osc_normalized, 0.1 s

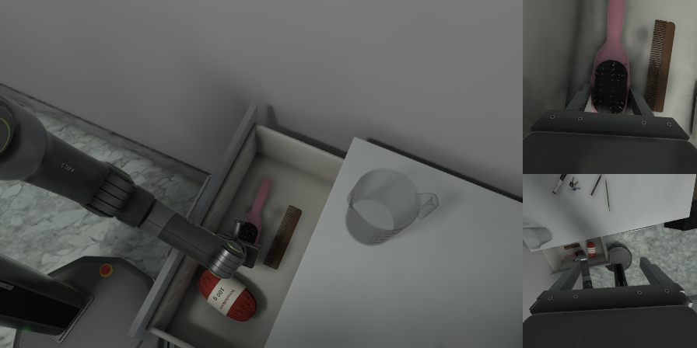R 597 88 766, 0 0 -100, 0 -100 0, 110. L 365 427 16, -8 42 -91, 98 19 0, 69. Camera 561 187 1219, -20 33 -92, 85 52 1

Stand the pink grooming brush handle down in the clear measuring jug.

[0.000, 0.000, 0.000, 0.000, 0.000, 0.000, -1.00, 0.004, -0.002, 0.028, 0.000, 0.000, 0.000, -0.08]
